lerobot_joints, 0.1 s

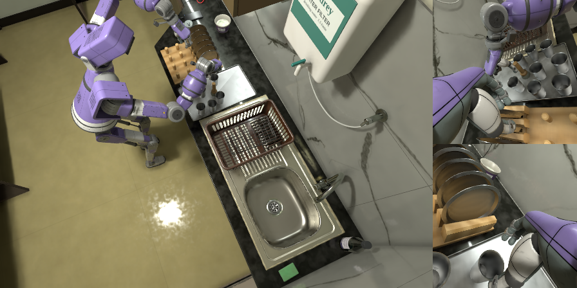R joints 76 16 -32 82 42 -82 -2, 625 -71 971, 0 0 -100, 82 57 0, 68, tips 15 5 125, 24 88 125, 7 89 125, -10 40 66. L joints 142 45 -110 105 105 -52 -3, 513 94 1103, 5 10 -99, -52 85 6, 27, tips 15 -26 125, 23 -68 126, 7 -68 126, -10 -41 66. Torso joints 448. Base. Camera 288 -969 2293, 12 33 -94, 92 -39 -2
{"right_j1.pos": 76.1, "right_j2.pos": 16.3, "right_j3.pos": -32.1, "right_j4.pos": 81.8, "right_j5.pos": 41.5, "right_j6.pos": -82.1, "right_j7.pos": -2.1, "right_grip.pos": 71, "right_thumb_x.pos": 15.0, "right_thumb_y.pos": 5.0, "right_thumb_z.pos": 124.6, "right_index_x.pos": 23.9, "right_index_y.pos": 88.0, "right_index_z.pos": 125.3, "right_middle_x.pos": 6.6, "right_middle_y.pos": 88.6, "right_middle_z.pos": 125.4, "right_ring_x.pos": -9.9, "right_ring_y.pos": 40.4, "right_ring_z.pos": 65.6, "left_j1.pos": 141.7, "left_j2.pos": 45.0, "left_j3.pos": -109.5, "left_j4.pos": 104.8, "left_j5.pos": 105.1, "left_j6.pos": -52.1, "left_j7.pos": -3.3, "left_grip.pos": 28, "left_thumb_x.pos": 14.6, "left_thumb_y.pos": -26.1, "left_thumb_z.pos": 124.5, "left_index_x.pos": 23.4, "left_index_y.pos": -67.9, "left_index_z.pos": 125.8, "left_middle_x.pos": 6.7, "left_middle_y.pos": -68.3, "left_middle_z.pos": 125.5, "left_ring_x.pos": -10.3, "left_ring_y.pos": -40.5, "left_ring_z.pos": 66.1, "t1.pos": 447.9, "forward.pos": 0.0, "left.pos": 0.0, "turn_left.pos": 0.0}

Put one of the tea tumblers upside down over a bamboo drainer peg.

{"right_j1.pos": 73.2, "right_j2.pos": 16.5, "right_j3.pos": -32.6, "right_j4.pos": 81.4, "right_j5.pos": 40.5, "right_j6.pos": -78.9, "right_j7.pos": -2.9, "right_grip.pos": 71, "right_thumb_x.pos": 15.1, "right_thumb_y.pos": 5.1, "right_thumb_z.pos": 124.6, "right_index_x.pos": 23.9, "right_index_y.pos": 88.7, "right_index_z.pos": 125.2, "right_middle_x.pos": 6.6, "right_middle_y.pos": 88.7, "right_middle_z.pos": 125.4, "right_ring_x.pos": -9.9, "right_ring_y.pos": 40.6, "right_ring_z.pos": 64.8, "left_j1.pos": 141.7, "left_j2.pos": 45.0, "left_j3.pos": -109.5, "left_j4.pos": 104.8, "left_j5.pos": 105.1, "left_j6.pos": -52.1, "left_j7.pos": -3.3, "left_grip.pos": 27, "left_thumb_x.pos": 14.5, "left_thumb_y.pos": -25.5, "left_thumb_z.pos": 124.5, "left_index_x.pos": 23.2, "left_index_y.pos": -68.5, "left_index_z.pos": 125.8, "left_middle_x.pos": 6.8, "left_middle_y.pos": -68.3, "left_middle_z.pos": 125.5, "left_ring_x.pos": -10.3, "left_ring_y.pos": -40.5, "left_ring_z.pos": 66.2, "t1.pos": 447.9, "forward.pos": 0.2, "left.pos": 0.0, "turn_left.pos": 0.0}
